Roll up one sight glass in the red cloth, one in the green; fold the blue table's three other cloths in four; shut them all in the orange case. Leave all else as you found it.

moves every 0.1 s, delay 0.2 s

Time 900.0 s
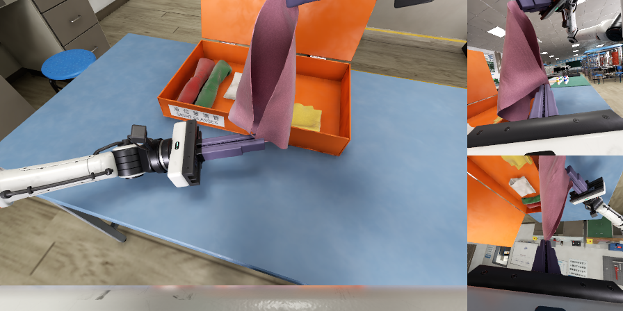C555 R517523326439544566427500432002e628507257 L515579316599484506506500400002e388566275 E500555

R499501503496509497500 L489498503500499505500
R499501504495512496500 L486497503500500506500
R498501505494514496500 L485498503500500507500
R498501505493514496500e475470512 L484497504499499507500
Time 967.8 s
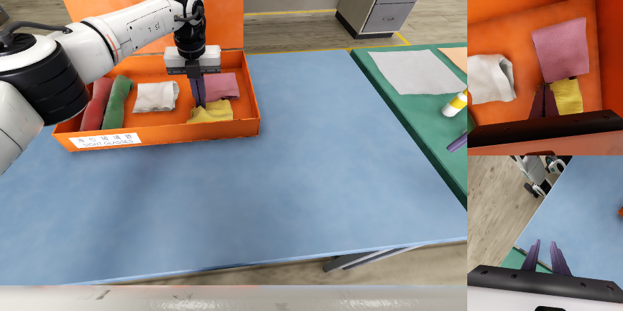C555 R590567299500600500445500584027e635518242 L476611375500600505600500505003e443538305 E500555

L500486495501499501500
L499486494501500501500
L500484493502500500500
L500482492503500500500
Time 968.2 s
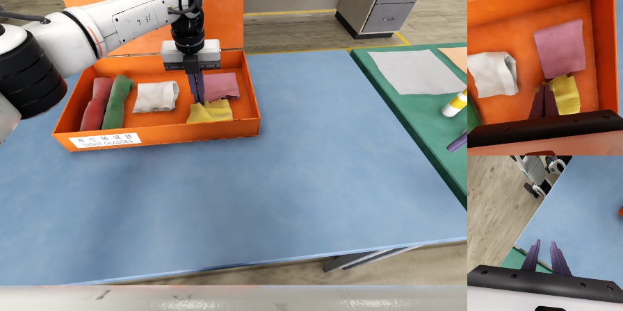C555 R590567299500600500445500584027e635518242 L476606373499600507600501506003e437536306 E500555

L500481490503500500500
L500480489503500500500
L500479489502500500500
L500479489502500500500
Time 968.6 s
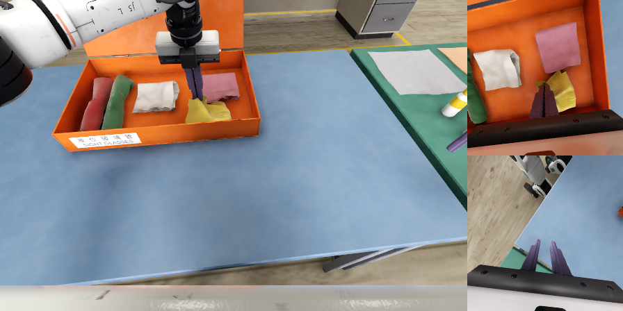C555 R590567299500600500445500584027e635518242 L476597369499599512600500506003e426530305 E500555

L500479490503500500500
L500478491503500500500
L501477491503501500500
L501476492503501501500
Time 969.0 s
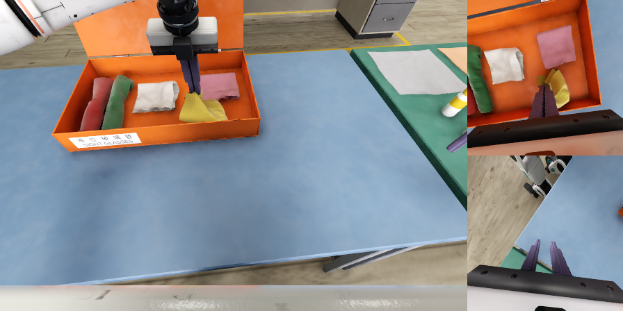C555 R590567299500600500445500584027e635518242 L476587364499599517600500506003e421526303 E500555

L501474493503501501500
L500473494503500500500
L500473494504501500500
L501473494504501500500
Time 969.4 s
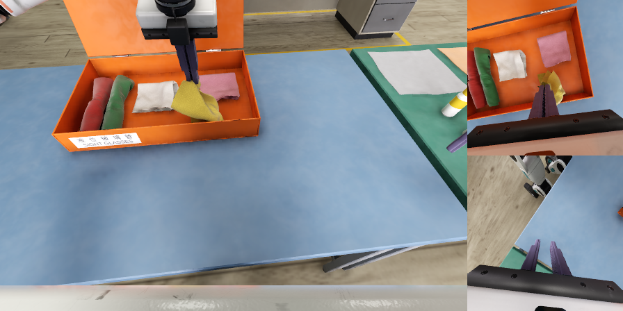C555 R590567299500600500445500584027e635518242 L476577361499598521600500505003e418522302 E500555

L501473494503501500500
L501473494503501500500
L501476495503501500500
L500480496503501501500
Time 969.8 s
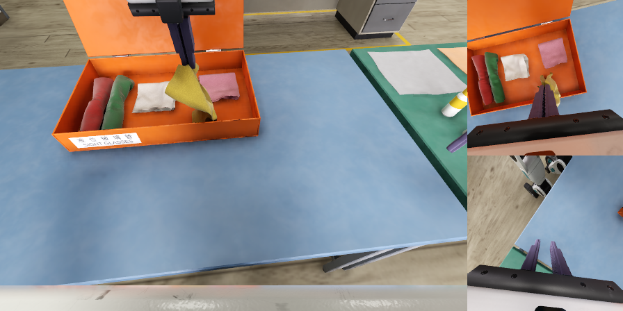C555 R590567299500600500445500584027e635518242 L477565359499596527600500503003e416516300 E500555

L500486497
L501492498501500500500
L501496499
hold
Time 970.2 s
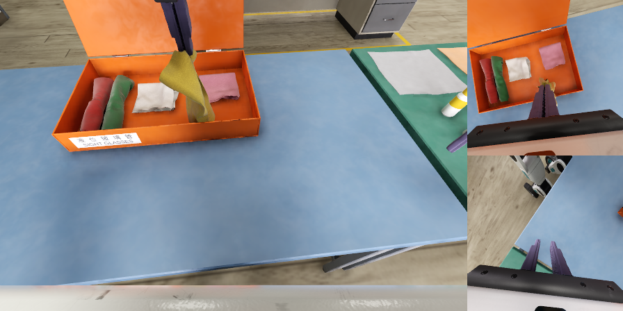C555 R590567299500600500445500584027e635518242 L477558357499595530600501502003e415512299 E500555

hold
hold
hold
hold
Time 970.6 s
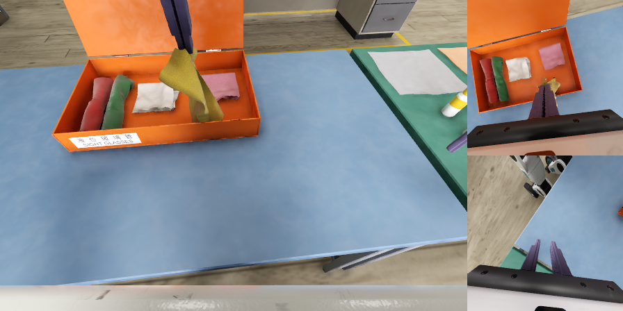C555 R590567299500600500445500584027e635518242 L477557357499595531600500502003e415511299 E500555

hold
hold
hold
hold
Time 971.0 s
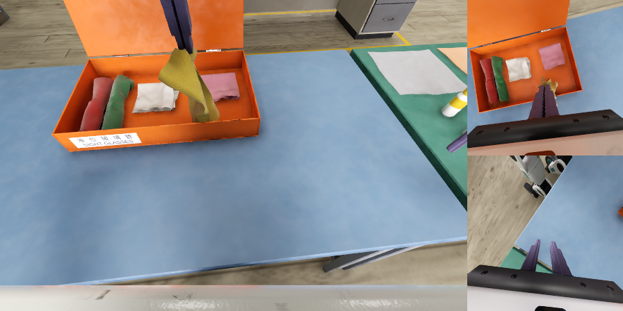C555 R590567299500600500445500584027e635518242 L477557357499595531600500503003e415511299 E500555

hold
hold
hold
hold
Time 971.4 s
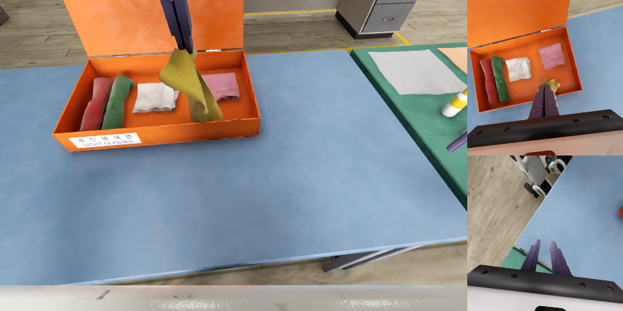C555 R590567299500600500445500584027e635518242 L477557357499595531600500502003e415511299 E500555

hold
hold
hold
hold
